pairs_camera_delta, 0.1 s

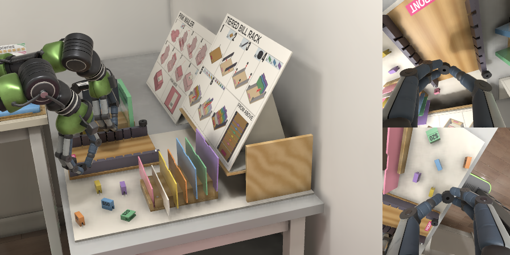R -251 85 1259, 6 91 41, -68 34 -65, 15, tips 0 -15 145, 12 15 146, -12 18 147. L -215 -10 1487, 21 91 36, 24 -41 88, 13, tips 0 14 145, 12 -15 146, -12 -17 147. Base. Camera 691, -5 -91 -41

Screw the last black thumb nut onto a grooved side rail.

R: position x=+17 y=-38 z=+8 rotation rx=-1.2 ry=-12.3 rz=-5.3 grip=-15 thumb thumb_x=+0 thumb_y=+14 thumb_z=-5 index index_x=+0 index_y=-11 index_z=-4 middle middle_x=+0 middle_y=-14 middle_z=-5 | L: position x=-73 y=-8 z=+24 rotation rx=-0.5 ry=-12.6 rz=-5.0 grip=-13 thumb thumb_x=+0 thumb_y=-15 thumb_z=-6 index index_x=+0 index_y=+11 index_z=-4 middle middle_x=+0 middle_y=+15 middle_z=-5 | base forward=+0 left=+0 turn_left=+0.0
